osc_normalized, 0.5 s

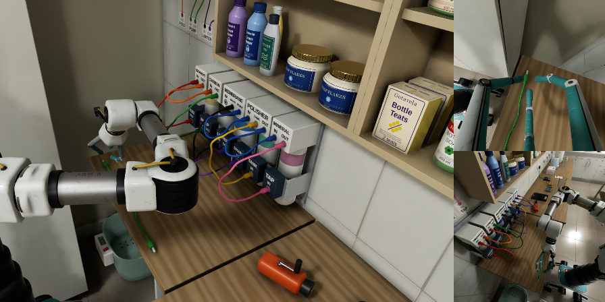R 416 153 82, 2 61 -79, 98 -17 -11, 29, tips 0 -21 200, 18 10 199, -18 11 199. Base. Camera 126 -899 780, 51 67 -54, 82 -57 8

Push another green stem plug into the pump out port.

[-0.009, 0.053, -0.112, 0.009, -0.008, 0.033, 0.67, 0.000, 0.000, 0.000, 0.000, 0.000, 0.000, 0.000, 0.000, 0.000, 0.000, 0.000, 0.000]
